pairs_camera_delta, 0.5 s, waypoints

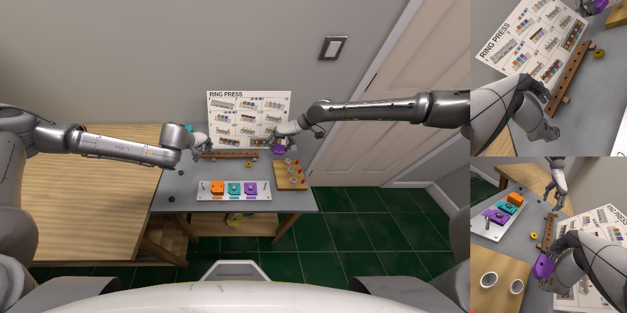R 201 -37 711, 1 64 77, -98 -17 15, 43, tips 14 21 134, 26 80 135, 8 80 135, -11 44 63. L -147 -9 706, -12 59 80, -48 67 -56, 61, tips 12 -12 134, 26 -89 135, 7 -89 135, -11 -43 71. Base. Head 0 50. Camera 607, 0 -64 -77

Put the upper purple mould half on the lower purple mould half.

R: position x=-42 y=+27 z=-49 rotation rx=+0.0 ry=+13.5 rz=+16.7 grip=-15 thumb thumb_x=+3 thumb_y=+38 thumb_z=-13 index index_x=-3 index_y=-19 index_z=-5 middle middle_x=-1 middle_y=-18 middle_z=-6 ring ring_x=+0 ring_y=+3 ring_z=-3 | L: position x=-61 y=-86 z=+79 rotation rx=+3.2 ry=+9.0 rz=+16.4 grip=-1 thumb thumb_x=+0 thumb_y=-1 thumb_z=+0 index index_x=+0 index_y=+0 index_z=+0 middle middle_x=+0 middle_y=+0 middle_z=+0 ring ring_x=+0 ring_y=+0 ring_z=+0 | base forward=+0 left=+0 turn_left=+0.0
